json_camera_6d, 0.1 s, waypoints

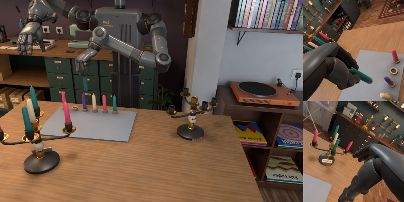R -545 -236 1121, 8 95 29, -18 30 -94, 96, tips 17 -13 122, 29 106 123, 6 107 125, -18 107 121. L -356 -146 1259, -5 90 44, 71 -28 64, 9, tips 17 -31 123, 25 -58 124, 6 -56 124, -13 -40 60. Camera 1557, 3 -90 -44
{"right": {"position": [-0.545, -0.236, 1.121], "rotation": [0.981, -0.025, -0.192, -0.176, 0.298, -0.938], "gripper": 0.096, "thumb": [0.017, -0.013, 0.122], "index": [0.029, 0.106, 0.123], "middle": [0.006, 0.107, 0.125], "ring": [-0.018, 0.107, 0.121]}, "left": {"position": [-0.356, -0.146, 1.259], "rotation": [-0.702, -0.344, 0.623, 0.710, -0.282, 0.645], "gripper": 0.009, "thumb": [0.017, -0.031, 0.123], "index": [0.025, -0.058, 0.124], "middle": [0.006, -0.056, 0.124], "ring": [-0.013, -0.040, 0.060]}}

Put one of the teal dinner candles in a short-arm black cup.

{"right": {"position": [-0.544, -0.236, 1.121], "rotation": [0.981, -0.023, -0.192, -0.177, 0.298, -0.938], "gripper": 0.096, "thumb": [0.017, -0.013, 0.122], "index": [0.029, 0.106, 0.124], "middle": [0.006, 0.107, 0.125], "ring": [-0.018, 0.107, 0.121]}, "left": {"position": [-0.286, -0.164, 1.221], "rotation": [-0.686, -0.350, 0.638, 0.726, -0.279, 0.628], "gripper": 0.000, "thumb": [0.018, -0.042, 0.120], "index": [0.024, -0.050, 0.122], "middle": [0.006, -0.051, 0.122], "ring": [-0.013, -0.041, 0.058]}}
